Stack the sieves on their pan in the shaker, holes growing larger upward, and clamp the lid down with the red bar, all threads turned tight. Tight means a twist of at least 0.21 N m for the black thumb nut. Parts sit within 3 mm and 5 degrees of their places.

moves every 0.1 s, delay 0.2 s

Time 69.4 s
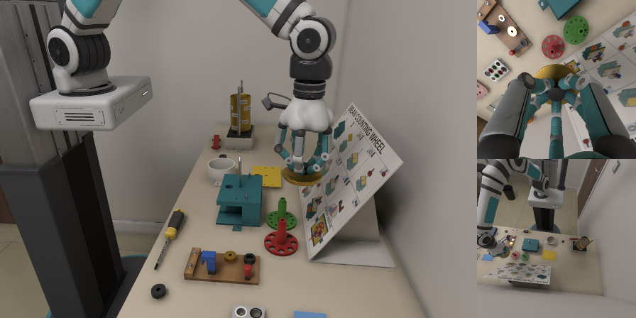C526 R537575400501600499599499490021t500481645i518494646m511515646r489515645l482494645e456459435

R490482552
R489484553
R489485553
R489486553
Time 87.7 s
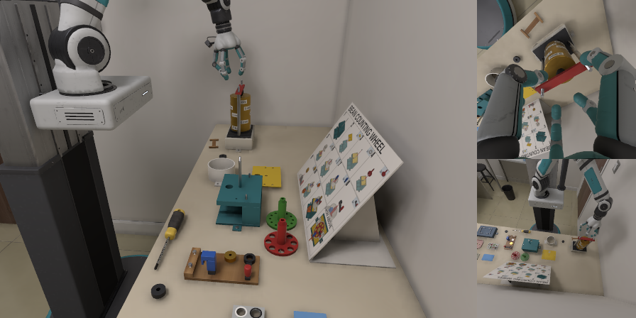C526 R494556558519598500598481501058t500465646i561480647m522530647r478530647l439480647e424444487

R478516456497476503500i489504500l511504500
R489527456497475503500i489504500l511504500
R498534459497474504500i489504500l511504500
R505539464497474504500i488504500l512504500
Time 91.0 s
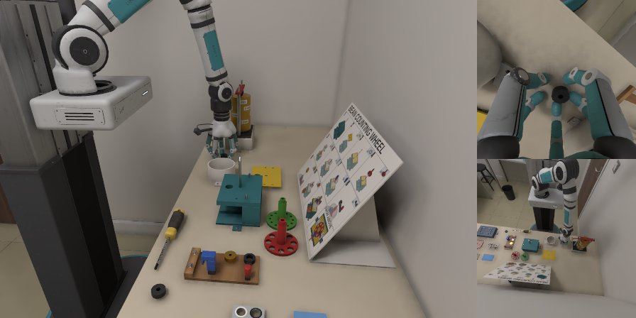C526 R488630521500600500545500589043t500471647i528491646m517524647r483524646l472491647e459472500

hold
hold
R501499504
R503499508
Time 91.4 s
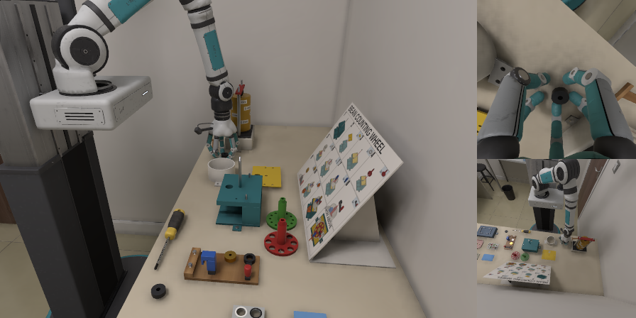C526 R488630522500600500545500589043t500471647i528491646m517524647r483524646l472491647e459472500

hold
R500499501
hold
hold
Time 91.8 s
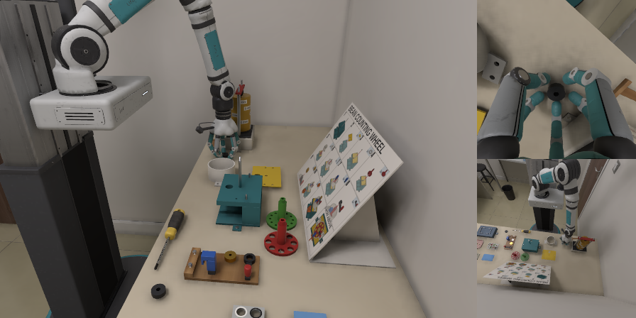C526 R489630524500600500545500589043t500471647i528491646m517524647r483524646l472491647e459473501

Rt500502500i499500500m499498500r501499500l501501500
Rt500505500i496502500m497495500r503496500l505502500
Rt500505500i492503500r505493500
Rt500505500i494502500m496495499r503496500l505502500
Rt500505500i495501500m496495499r503496500l505502500
Rt500505500i496501500m497496500r502497500l505502500
Rt500505498i492502497m495493497r505493497l508502497
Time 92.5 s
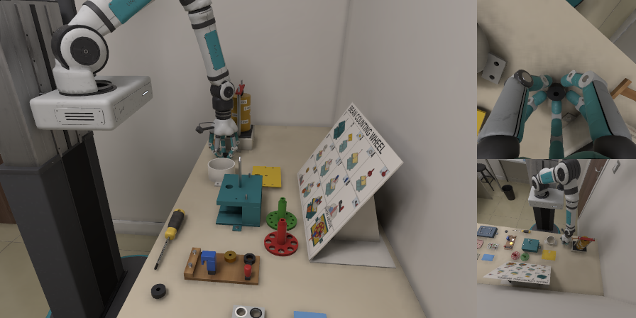C526 R489630524500600500545500589031t500476647i522493646m514519647r487519647l477493647e459473501

Rt500512493i483506490m489485490r511485490l517505490
Rt500515490i478507486m486481485r513481486l522507485
Rt500512493i482506490m488485489r511485490l518506489
Ri483505490
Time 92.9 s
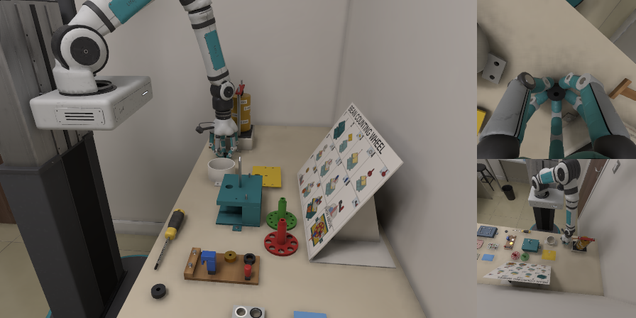C526 R489630524500600500545500589023t500480646i519494646m512516646r489516646l481493646e459473501

Rt500514493i480506488m487483487r513483488l520507488
Rt500514492i479506487m486482486r513482487l521508487
hold
R499497499r513483487
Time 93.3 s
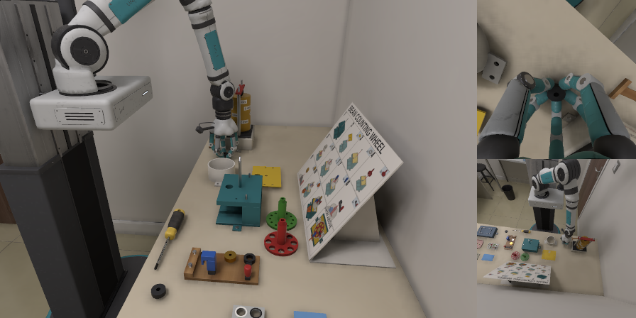C526 R489630524500600500545500589022t500481645i518494645m512515646r489515645l481494646e459473501

R499488499
R499477499500499500500
R500464499501497500500
R501455498500493500500
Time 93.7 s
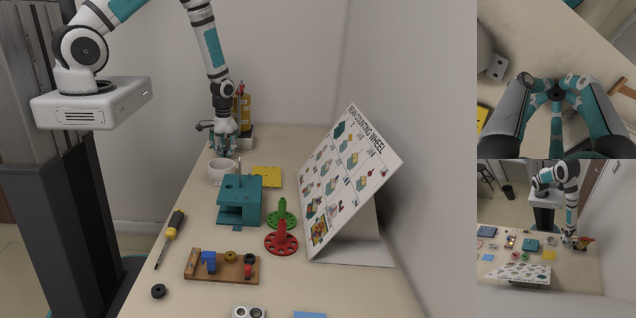C526 R489624524500600500543500590022t500481645i518494645m512515646r489515645l481494646e456469500

R506450497500486500500
R511450495500478500500
R517453493500474500500
R521456492500472500500i479505487l521507487
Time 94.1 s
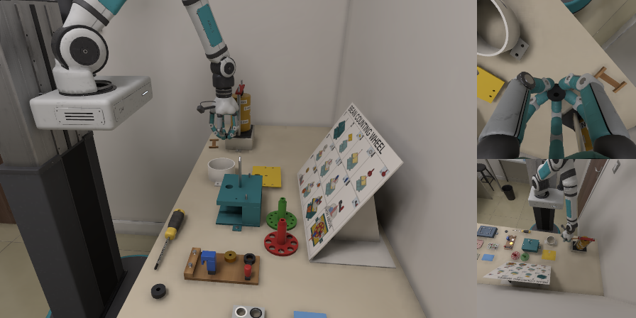C526 R493602523501600500519499598022t500481645i518494645m512515646r489515645l481494646e447456491

R524459491499470501500
R526463491499470500500
R527466492500470500500
R527467494500470500500
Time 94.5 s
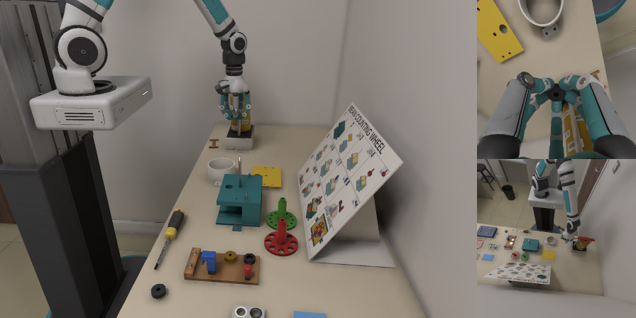C526 R503587520500600500479500598022t500481645i518494645m512515646r489515645l481494646e442450483

R528468497500470500500
R527468500500470500500
R522469507500472499500
R514472514500474499500
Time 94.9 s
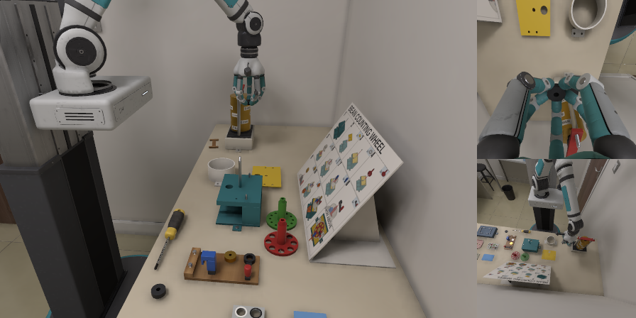C526 R516572519499600500438499578022t500481645i518494645m512515646r489515645l481494646e443450480

R502477524500474500500i479504487m485483486
R490482532500474500500
R478487537500474500500
R471491538500474500500
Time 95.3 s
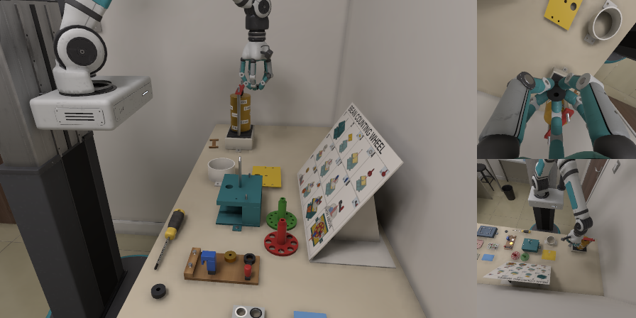C526 R518562529500600500412500547022t500481645i518494645m512515645r489515645l481494646e441450483

R472494533500478500500
R476496525501484500500
R483498515501490500500
R490499508500495500500
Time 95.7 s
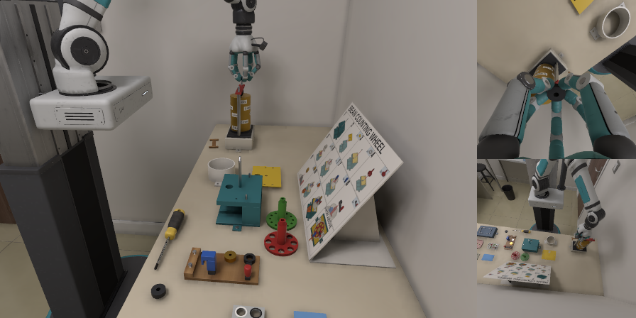C526 R506559544500600500401500515022t500481645i518494645m512515645r489515645l481494646e436449487

R495499503500498500500
hold
hold
R499504499
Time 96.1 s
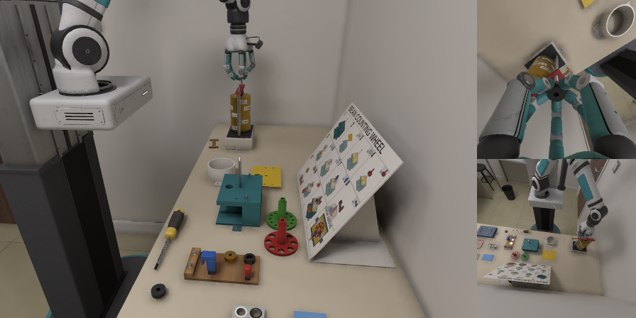C526 R504559546500600500401500510022t500481645i518494645m512515645r489515645l481494646e435448488

R499510499
R499511499m484483485
R499508499501499500500
R499505499501492500500
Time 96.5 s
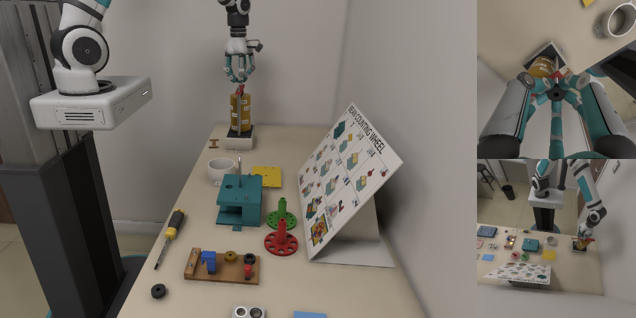C526 R504564546500600500401500510022t500480645i518494645m511515645r489515645l481493646e436449489

R499504499500485500500
R499503499500483500500
R499501499500482500500
R498501499500482499500i478504487r514483487l522508486
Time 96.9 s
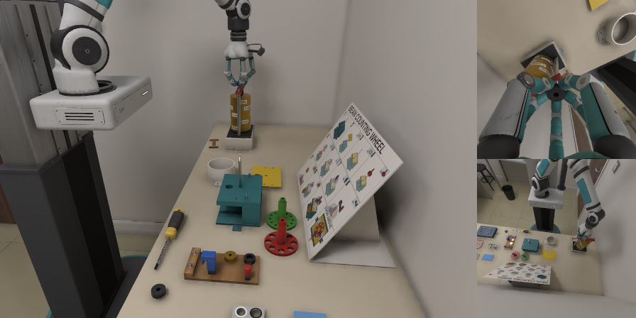C526 R504566546500600500400500492022t500480645i518494645m511515645r489515645l481493646e437450489

R499501499500482499500
R499500499500482500500
R499500499500484500500
R499500499500490500500
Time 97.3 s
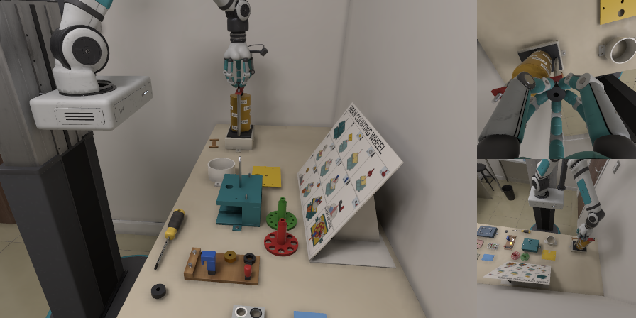C526 R504566546500600500407500464022t500480645i518494645m511515645r489515645l481493646e437450490

hold
hold
hold
R499502499
R499505499
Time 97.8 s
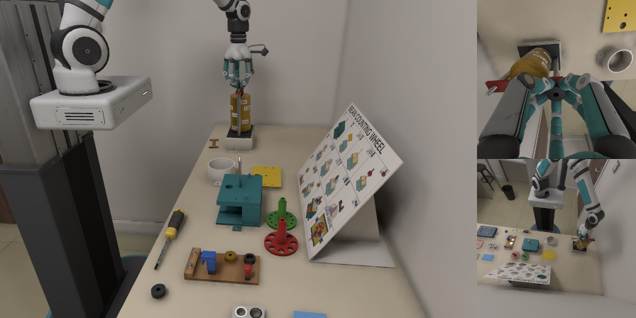C526 R504567546500600500410500456022t500480645i518494645m511515645r489515645l481493646e438450490

R499505499
R499504499
R498503499500503500500
R499502499500509500500
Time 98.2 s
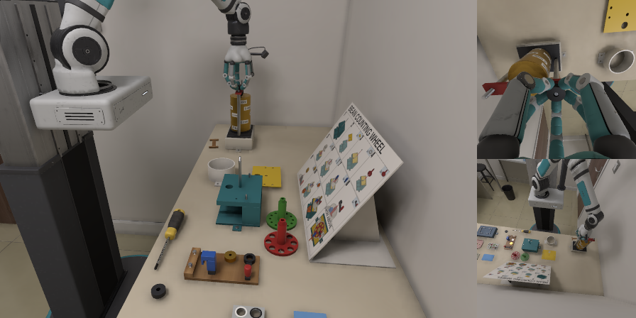C526 R504569546500600500410500456022t500480645i518494645m511515645r489515645l481493646e438451490

R499500499501525500500
R499499499501542500500
R499499499500550500500
R499499499499551500500
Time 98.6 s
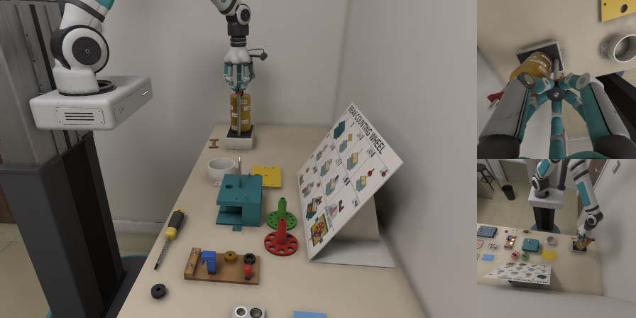C526 R504570546500600501400500493022t500480645i518494645m511515645r489515645l481494646e439451490

R499499499500551500500
R499499498500551500500
R499499498500551500500
R499499498500551500500
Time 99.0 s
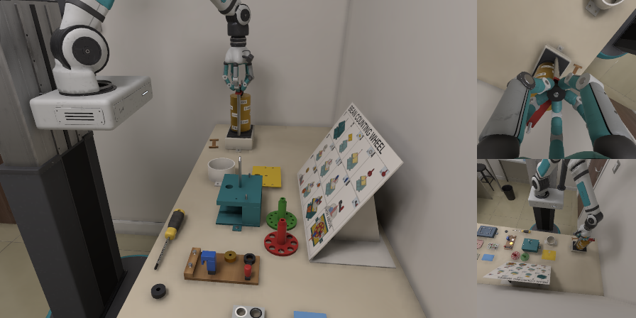C526 R504570547500600500424500565022t500481645i518494645m511515645r489515645l481494646e439451490

R499499498500551500500
R499499498500551500500
R499499498500551500500
R499499498500551500500
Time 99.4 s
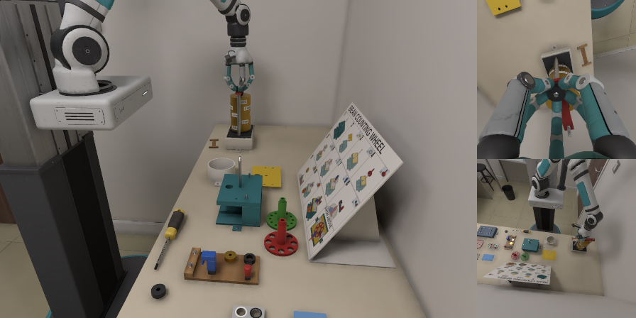C526 R504570547500600500492500600022t500481645i518494645m512515645r489515645l481494646e438451490

R499499498500551500500m483482485
R499499498500551501500
R499500498500551501500
R499500498500551500500
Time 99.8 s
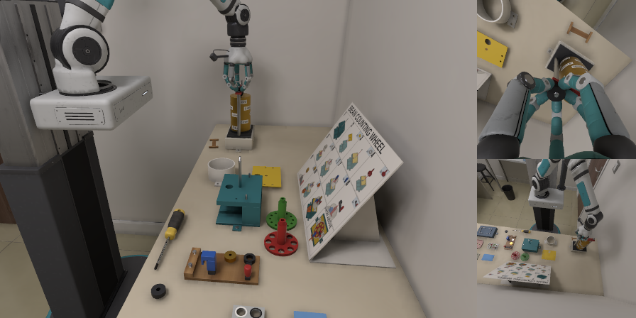C526 R504570547500600500565500576022t500481645i518494645m512515645r489515645l481494646e439451490

R499499498500551500500
R499499498500551500500
R499500498500551500500
R498500498500551500500
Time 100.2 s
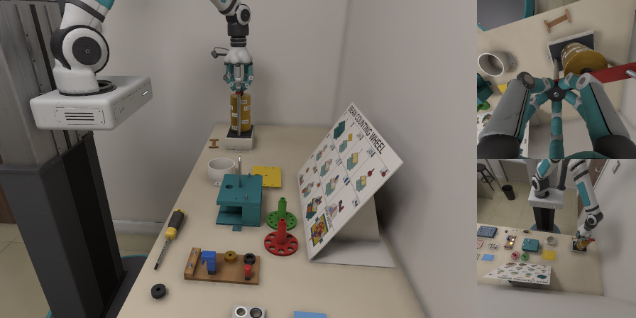C526 R504570547500600500600500508022t500480645i518493645m512515645r490515645l481494645e439451490

R498499498500551500500
R498499498500551500500
R498500498500551500500
R499500499500551500500i478505487m482483484r512482487l522507486
